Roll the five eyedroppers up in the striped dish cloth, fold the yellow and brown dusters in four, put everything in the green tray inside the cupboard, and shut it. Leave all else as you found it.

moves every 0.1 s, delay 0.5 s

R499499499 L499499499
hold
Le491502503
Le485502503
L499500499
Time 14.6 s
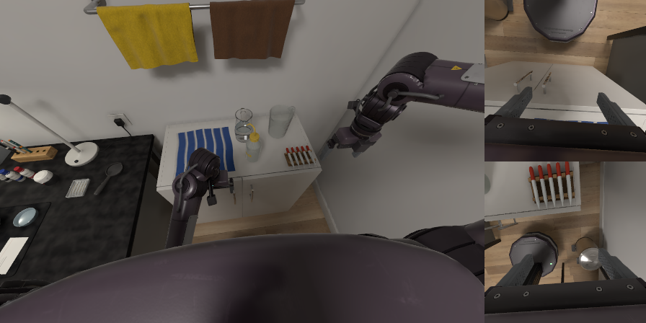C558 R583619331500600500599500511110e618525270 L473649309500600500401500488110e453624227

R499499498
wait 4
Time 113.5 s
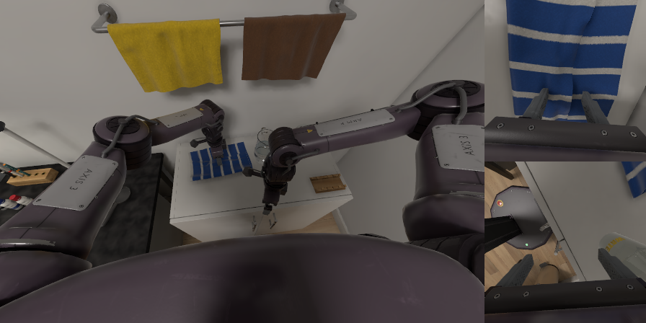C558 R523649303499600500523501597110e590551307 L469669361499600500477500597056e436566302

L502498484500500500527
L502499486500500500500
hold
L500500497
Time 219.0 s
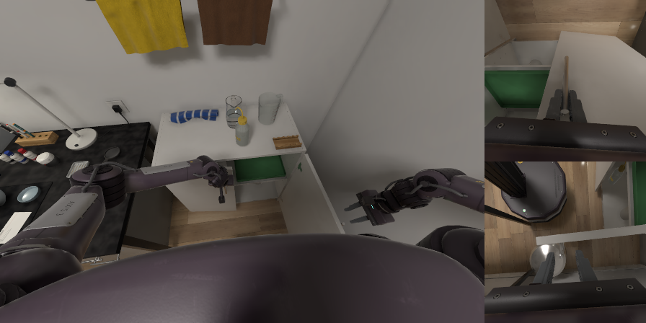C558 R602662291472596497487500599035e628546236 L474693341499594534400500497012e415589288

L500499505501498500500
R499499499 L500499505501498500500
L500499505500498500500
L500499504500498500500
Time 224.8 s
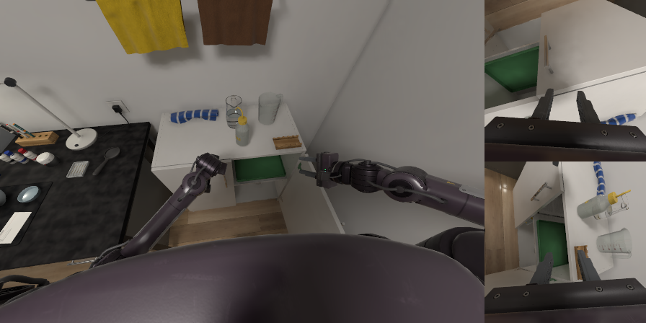C558 R554633331452565559492430571041e628549238 L467661346493586550404481519039e420620244

R471482518516500502500 L485475505512507512500
R470482517515500502500 L485475507513507512500e467463525
R469482517515500502500 L485476507512507512500e475463525
R469482516516500502500 L486477507512506512500
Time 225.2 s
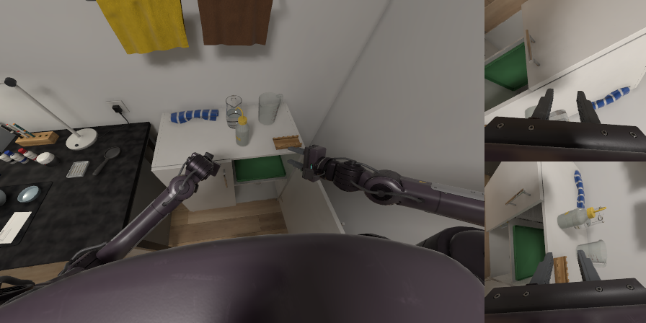C558 R542626340450549571494416554041e628552249 L460650347491578562412464532039e408616243

R470481516516501502500e477516543 L486477508512507512500
R470481516516501502500e474518540 L486477509512507512500
R470481516516500502500 L486477509512506512500
R471483514516501502500 L487477509512506512500
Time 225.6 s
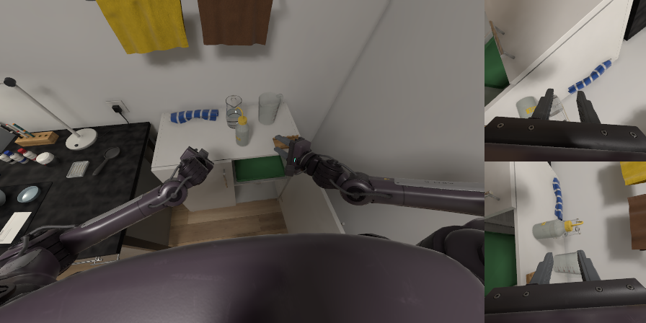C558 R529618348448530580496406533041e625557265 L453639349485562577425442532039e391601253

R473482514516501502500 L488478508512507512500
R474483513515502502500 L488478508513507512500
R475483512515502502500 L489478507513506512500
R475484511515502502500 L489478507513504511500
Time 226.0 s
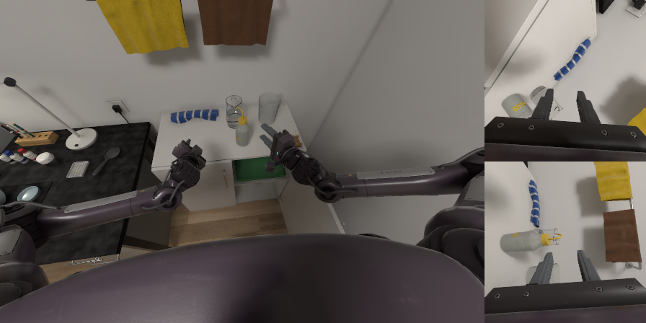C558 R514610357448506585500400507041e613567285 L447628354484542589442423526039e384584264

R476484512515502503500 L489478507515502511500
R475484511516502503500e468526508 L489478506516500510500
R476484511515503502500e469530501 L490479505516498509500e507513500
R477485510514503502500e470528498 L490479505516498509500e508518495
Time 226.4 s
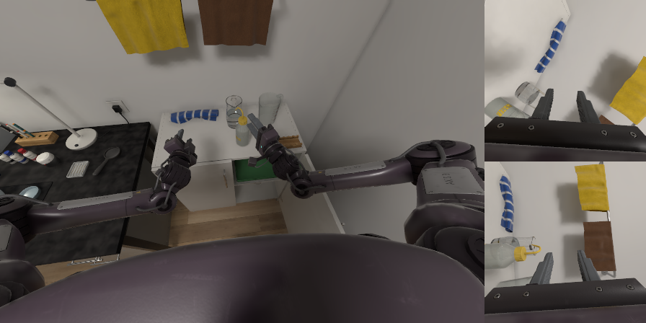C558 R503604363450487586502401486041e603574293 L442619358487524596458411517039e382580264

R480486508513502502500e471521500 L490478505516498509500e507518494
R483489506511501502500e473516501 L490479505516498509500e507517494
R487491505508501502500e478512500 L491480505516498510500e508517495
R491494503506501501500e484510498 L491480504516498510500e509516495
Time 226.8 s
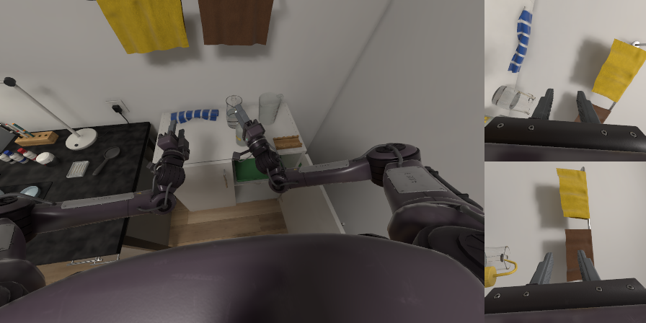C558 R492597368453465581505407463041e589584299 L437610361487500599473404497039e383580264

R496496501 L493481503515499509500e509514497
R500498500501500500500 L494483503514499508500e510512499
R501498499 L495486503512499507500e510511500
L496489502510499505500e509511500
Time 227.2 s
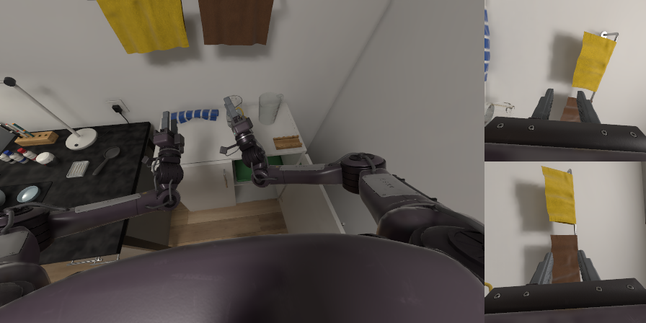C558 R484591372457450575506416447041e577593299 L432601364486474596487405473039e386588262

L497491501507499504500e508509500
L498493501505499503500e506506500
L499496500503500502500e504504501
hold
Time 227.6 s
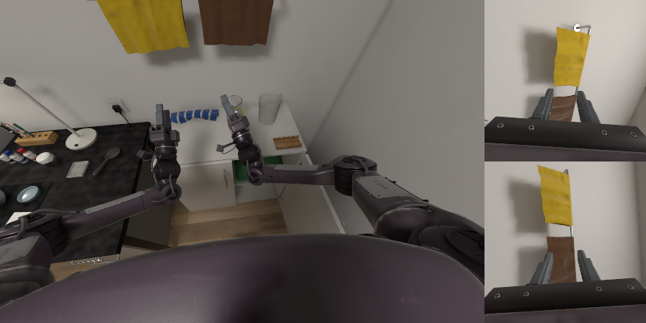C558 R482590373458446573506418443041e573596298 L429593366489452587501412452039e389594260

hold
hold
hold
hold
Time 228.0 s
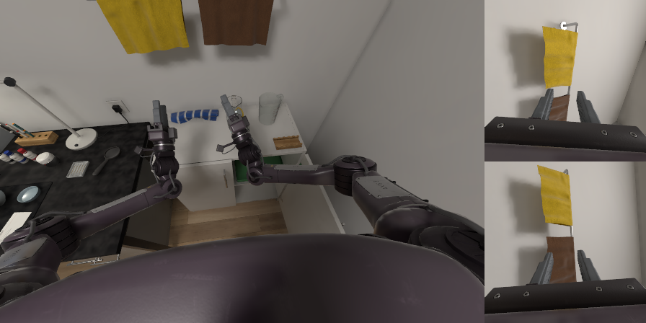C558 R482590373458446573506418443041e573596298 L427590367491443582506418444039e392597259

R503499499 L502498499
hold
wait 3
B503503500
B511509500
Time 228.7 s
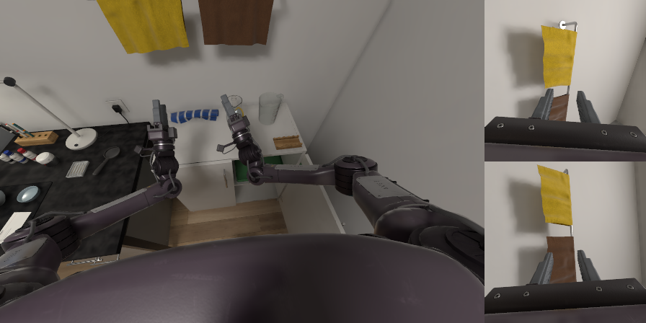C558 R482590373458446573506418443041e573596298 L427590367491443582506418443039e392598259

B522516500
B531523500
B538529500
B542532499
B544533499
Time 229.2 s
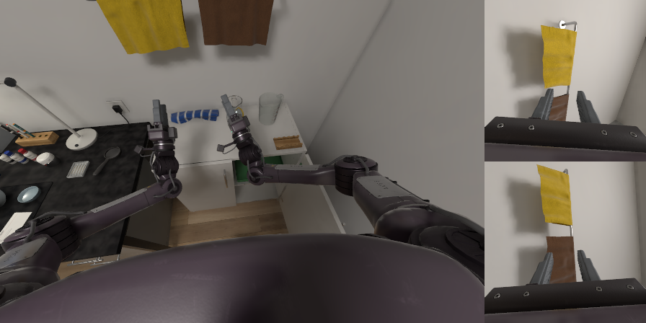C558 R482590374458446573506418443041e573596299 L427589367492443582506418443039e392598259

B543533500
B539531500
B534526500
B527520500
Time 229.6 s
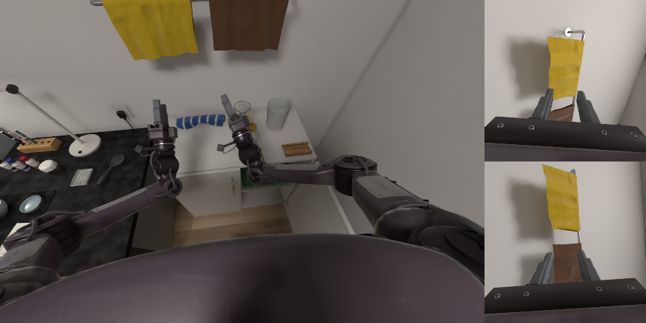C558 R482590374458446573506418443041e575596296 L427590368491443582506418443039e394598257

B518513500
B508506500
hold
hold
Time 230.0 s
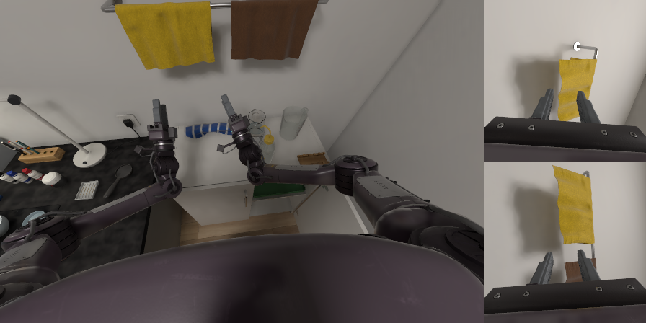C558 R482590373458446573506418443041e576596296 L428590367491443582506418443039e394597257

hold
hold
hold
hold
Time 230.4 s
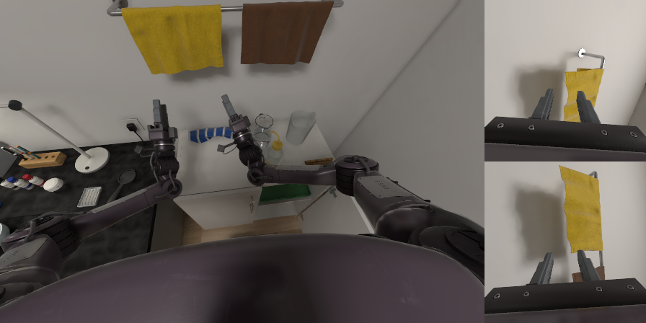C558 R483590372458446573506418443041e575595297 L428590366491443582506418443039e393597258

hold
L502498497
hold
R501499500 L501499500
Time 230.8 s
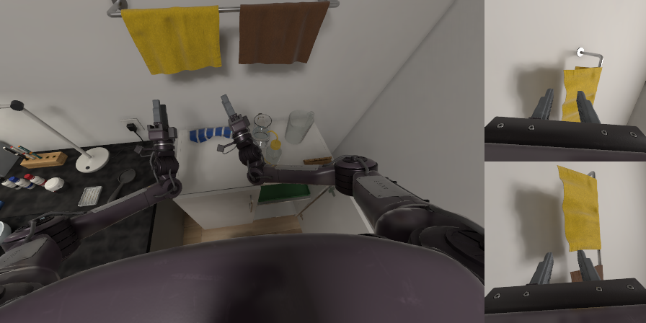C558 R482590373458446573506418443041e573596299 L427590367491443582506418443039e392598259

R500495506503500500500 L500497508503500500500
R499490514506500501497e487506499 L498493517507500501500e519511510
R498484522510500501500e479506501 L498488525510500501500e528516514
R497480525512500501500e471503505 L497484529512500501497e537516521
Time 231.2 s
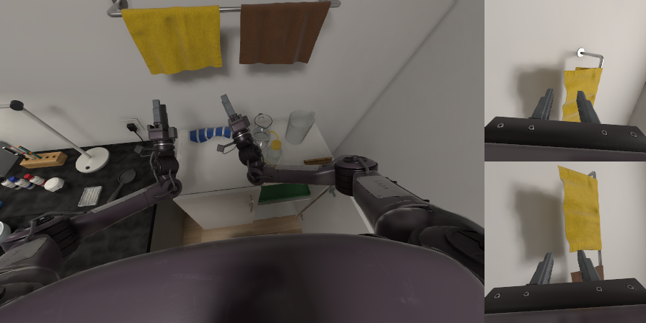C558 R482590373458446573506418443041e573596298 L427590367491443582506418443039e392598259

R497477523512500501500e470500506 L497482526512500501500e538511523
R498478517510500501497e471498506 L498483519510500501500e535506522
R499481511507500501500e477496506 L499484513507500501497e526503516
R499483507504500501500 L500485509504500501497e517502510
